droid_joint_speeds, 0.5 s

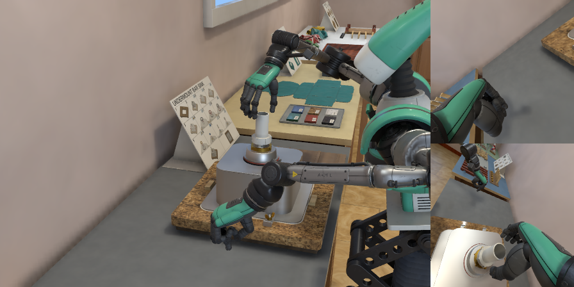R joints 116 46 -76 112 103 -72 11, 445 -27 1086, 0 1 -100, 49 87 1, 69, tips 15 5 124, 21 89 125, 3 89 125, -13 89 122, -28 90 109. L joints 62 113 -59 130 76 -43 36, 421 415 904, 1 0 -100, -100 -9 -1, 0, tips 22 -44 81, 17 -48 125, 6 -43 75, -10 -40 66, -22 -38 60. Torso joints 189. Base. Camera 168 1330 1513, 28 -89 -36, -95 -30 0

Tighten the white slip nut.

[0.03, -0.03, 0.04, -0.05, 0.03, -0.05, 0.00, 0.28, 0.000, 0.000, 0.000, 0.000, 0.000, 0.000, 0.000, 0.000, 0.000, 0.000, 0.000, 0.000, 0.000, 0.000, 0.000, 0.00, 0.00, 0.00, 0.00, 0.00, 0.00, 0.00, 1.00, 0.000, 0.000, 0.000, 0.000, 0.000, 0.000, 0.000, 0.000, 0.000, 0.000, 0.000, 0.000, 0.000, 0.000, 0.000, 0.000, 0.000, 0.000, 0.000]
